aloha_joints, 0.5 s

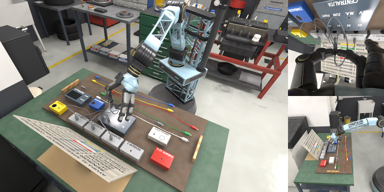R joints -27 32 6 72 -33 42 -56, 897 390 156, 67 3 -74, -20 97 -14, 5, tips 0 -17 158, 30 95 177, 0 11 160, -30 95 176. Torso joints 241. Base. Camera 1082 889 704, -44 -58 -68, -83 56 5
[-0.464, 0.554, 0.107, 1.265, -0.582, 0.736, -0.975, 0.03, 0.000, -0.017, 0.158, 0.030, 0.095, 0.177, 0.000, 0.011, 0.160, -0.030, 0.095, 0.176, 0.241, 0.000, 0.000, 0.000]

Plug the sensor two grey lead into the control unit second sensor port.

[-0.481, 0.608, 0.122, 1.347, -0.747, 0.554, -0.640, 0.00, 0.000, -0.002, 0.148, 0.030, 0.095, 0.177, 0.000, -0.013, 0.143, -0.030, 0.094, 0.176, 0.240, 0.000, 0.000, 0.000]
